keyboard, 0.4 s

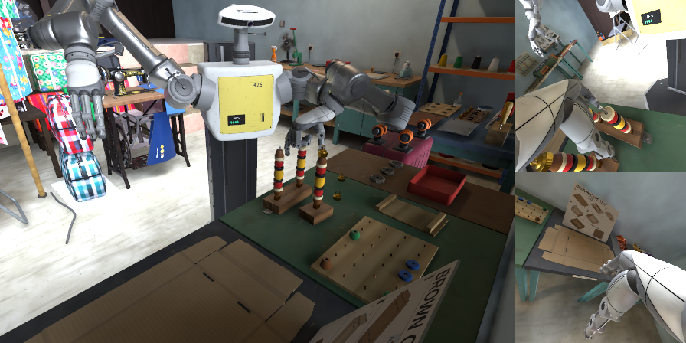R -375 227 695, 0 100 0, 34 0 -94, 104, tips 9 -10 133, 25 112 135, 7 113 135, -11 113 131. L 144 345 833, 0 100 0, 100 0 3, 57, tips 10 0 134, 16 -99 136, 7 -47 80, -11 -44 71. Base. Camera 1305, 1 44 90, 100 -1 0

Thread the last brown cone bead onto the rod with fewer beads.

L> d3 r51 s44 i2 q8 j2 x22 thumb 2 -12 0 index 0 14 0
